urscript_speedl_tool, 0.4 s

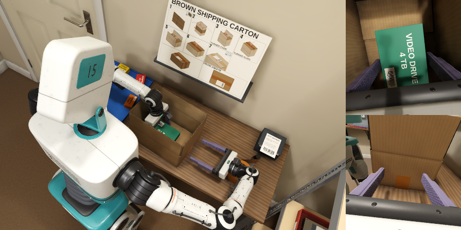R 232 1202 569, -80 24 55, 56 0 83, 100. L 53 1260 688, 17 98 -11, -55 0 -83, 122. Base. Camera 1293, 8 84 53, 100 -9 0

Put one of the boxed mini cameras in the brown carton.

speedl(in_tool([0.000, 0.000, 0.000, 0.00, 0.00, 0.00]), a=5) # right
rq_move(56) # right
speedl(in_tool([0.022, 0.001, -0.097, 0.00, 0.00, 0.00]), a=5) # left
rq_move(12) # left
set_base([0.000, 0.000, 0.000])
